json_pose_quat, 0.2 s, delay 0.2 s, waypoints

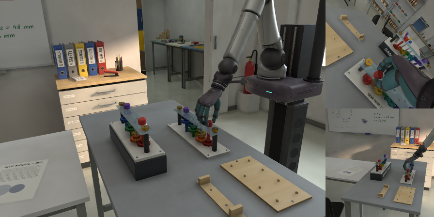R 532 136 118, 2 -1 -100, 97 23 1, 30, tips 16 27 124, 21 72 125, 4 72 125, -13 67 121, -28 69 109. Base. Camera 1120 941 532, -40 -85 -34, -90 43 -4
{"arm": {"position": [0.532, 0.136, 0.118], "rotation": [0.008, 0.619, 0.785, 0.002], "gripper": 0.030, "thumb": [0.016, 0.027, 0.124], "index": [0.021, 0.072, 0.125], "middle": [0.004, 0.072, 0.125], "ring": [-0.013, 0.067, 0.121], "little": [-0.028, 0.069, 0.109]}, "base": [0.000, 0.000, 0.000]}

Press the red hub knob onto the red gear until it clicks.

{"arm": {"position": [0.532, 0.136, 0.122], "gripper": 0.033, "thumb": [0.015, 0.023, 0.124], "index": [0.021, 0.071, 0.125], "middle": [0.004, 0.071, 0.125], "ring": [-0.013, 0.071, 0.121], "little": [-0.028, 0.073, 0.109]}, "base": [0.000, 0.000, -0.001]}
